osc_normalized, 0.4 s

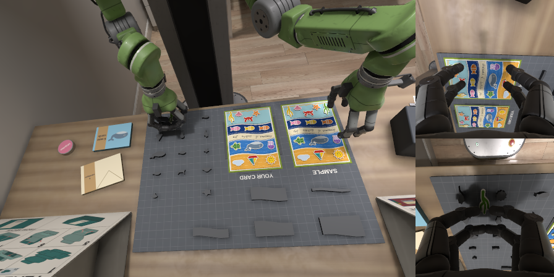R 360 -76 836, 12 -1 -99, 0 100 -1, 12, tips 18 -14 131, 18 14 131, -18 6 130, -18 -5 129. L 422 402 880, 0 0 -100, 100 0 0, 76, tips 18 46 147, 18 -46 147, -18 -46 147, -18 46 147. Base. Camera 730 114 1415, -47 -11 -88, 3 99 -15

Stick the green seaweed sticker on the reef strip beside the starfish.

[0.032, 0.594, 0.002, 0.000, 0.000, 0.000, 1.00, 0.000, 0.000, 0.000, 0.000, 0.000, 0.000, 0.000, 0.000, 0.000, 0.000, 0.000, 0.000, 0.000, 0.000, 0.000, 0.000, 0.000, 0.000, -0.21, 0.000, 0.000, 0.000, 0.000, 0.000, 0.000, 0.000, 0.000, 0.000, 0.000, 0.000, 0.000, 0.000, 0.000, 0.000]
